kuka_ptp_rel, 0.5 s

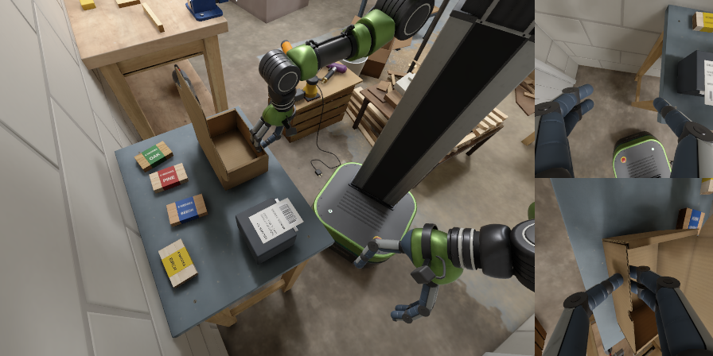R joints 25 -7 93 0 -97 0, 430 -382 74, 45 -21 -87, 79 -36 50, 0, tips 0 -9 144, 12 7 147, -12 7 147. L joints -9 11 80 48 -76 60, 617 40 161, 50 -20 -84, -36 -93 1, 83, tips 0 50 146, 12 -50 147, -12 -50 147. Torso joints 816. Base. Camera 810 -91 662, -43 -30 -85, -59 80 2

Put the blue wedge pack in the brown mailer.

R: PTP_REL {A1 -7.59, A2 -2.47, A3 2.31, A4 1.34, A5 0.25, A6 7.63}
L: PTP_REL {A1 -0.02, A2 0.03, A3 -0.06, A4 -0.01, A5 0.02, A6 0.00}
